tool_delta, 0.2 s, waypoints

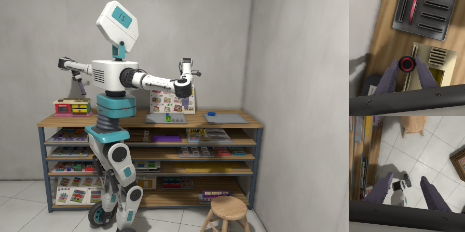R 74 325 1498, 0 100 0, 16 0 -99, 70. L -802 377 2173, 26 96 13, 44 0 -90, 42. Base. Camera 565, 1 26 97, 100 -2 0

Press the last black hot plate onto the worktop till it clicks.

R500500500 L405522485501500498490 B500500500
